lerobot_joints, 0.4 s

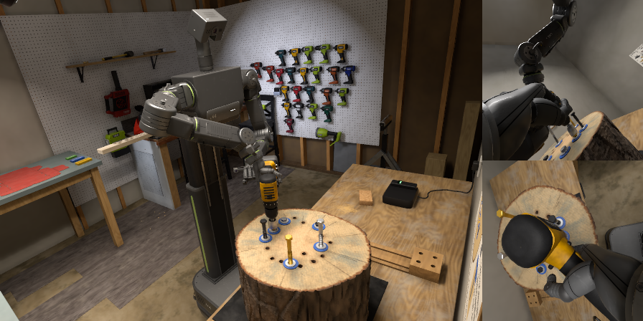R joints 94 45 -121 117 -139 54 56, 541 -143 1096, 82 43 -38, -19 -41 -89, 7, tips 28 26 94, 20 55 85, 4 36 75, -8 29 69, -25 42 67. L joints 1 16 -58 105 -82 -11 91, 374 -136 1040, 55 -61 -57, -38 43 -82, 0, tips 29 -55 86, 17 -35 54, 5 -34 54, -8 -32 49, -18 -32 46. Torso joints 922. Base. Camera 1113 -817 1566, -69 61 -38, 70 71 -12
{"right_j1.pos": 93.6, "right_j2.pos": 44.8, "right_j3.pos": -120.9, "right_j4.pos": 116.9, "right_j5.pos": -138.9, "right_j6.pos": 54.0, "right_j7.pos": 56.3, "right_grip.pos": 9, "right_thumb_x.pos": 28.0, "right_thumb_y.pos": 25.8, "right_thumb_z.pos": 94.2, "right_index_x.pos": 20.0, "right_index_y.pos": 54.8, "right_index_z.pos": 85.3, "right_middle_x.pos": 4.3, "right_middle_y.pos": 35.8, "right_middle_z.pos": 74.6, "right_ring_x.pos": -8.1, "right_ring_y.pos": 29.1, "right_ring_z.pos": 69.4, "right_little_x.pos": -24.9, "right_little_y.pos": 42.5, "right_little_z.pos": 67.4, "left_j1.pos": 1.3, "left_j2.pos": 15.8, "left_j3.pos": -58.0, "left_j4.pos": 104.9, "left_j5.pos": -82.1, "left_j6.pos": -11.1, "left_j7.pos": 90.8, "left_grip.pos": 0, "left_thumb_x.pos": 29.0, "left_thumb_y.pos": -54.7, "left_thumb_z.pos": 85.8, "left_index_x.pos": 17.3, "left_index_y.pos": -35.0, "left_index_z.pos": 53.6, "left_middle_x.pos": 4.9, "left_middle_y.pos": -33.6, "left_middle_z.pos": 54.0, "left_ring_x.pos": -8.3, "left_ring_y.pos": -31.9, "left_ring_z.pos": 49.4, "left_little_x.pos": -18.2, "left_little_y.pos": -31.8, "left_little_z.pos": 46.0, "t1.pos": 922.4, "forward.pos": 0.0, "left.pos": 0.0, "turn_left.pos": 0.0}

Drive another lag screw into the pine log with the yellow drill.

{"right_j1.pos": 94.9, "right_j2.pos": 45.1, "right_j3.pos": -121.2, "right_j4.pos": 117.2, "right_j5.pos": -135.5, "right_j6.pos": 53.5, "right_j7.pos": 53.9, "right_grip.pos": 0, "right_thumb_x.pos": 26.0, "right_thumb_y.pos": 68.5, "right_thumb_z.pos": 73.7, "right_index_x.pos": 15.4, "right_index_y.pos": 38.1, "right_index_z.pos": 44.0, "right_middle_x.pos": 4.2, "right_middle_y.pos": 37.7, "right_middle_z.pos": 40.6, "right_ring_x.pos": -8.8, "right_ring_y.pos": 35.9, "right_ring_z.pos": 37.2, "right_little_x.pos": -17.9, "right_little_y.pos": 32.5, "right_little_z.pos": 37.4, "left_j1.pos": 1.2, "left_j2.pos": 15.9, "left_j3.pos": -57.9, "left_j4.pos": 105.0, "left_j5.pos": -82.5, "left_j6.pos": -10.7, "left_j7.pos": 91.5, "left_grip.pos": 0, "left_thumb_x.pos": 28.6, "left_thumb_y.pos": -55.2, "left_thumb_z.pos": 85.6, "left_index_x.pos": 17.4, "left_index_y.pos": -34.9, "left_index_z.pos": 53.6, "left_middle_x.pos": 4.9, "left_middle_y.pos": -33.7, "left_middle_z.pos": 53.9, "left_ring_x.pos": -8.3, "left_ring_y.pos": -31.8, "left_ring_z.pos": 49.7, "left_little_x.pos": -17.8, "left_little_y.pos": -31.8, "left_little_z.pos": 46.0, "t1.pos": 923.0, "forward.pos": 0.0, "left.pos": 0.0, "turn_left.pos": 0.0}
